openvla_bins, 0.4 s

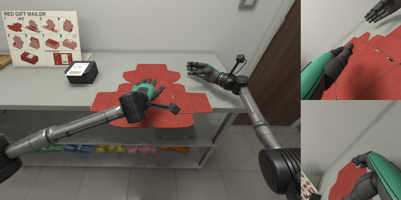R 188 -151 663, -98 -12 17, 20 -55 81, 96, tips 15 -12 123, 21 106 124, 4 106 126, -13 107 122, -28 104 102. L -4 13 553, 5 45 89, -14 89 -44, 31, tips 61 -100 76, 26 -141 100, 4 -150 105, -17 -140 102, -38 -118 91. Base. Head 0 38. Camera 1323, 0 -72 -69

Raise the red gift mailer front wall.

128 128 128 128 128 128 255 128 128 128 128 128 128 128 128 128 128 128 128 128 128 128 129 146 150 151 129 125 83 126 127 128 128 126 125 128 127 127 128 126 127 127 126 126 128 128 128 128 128
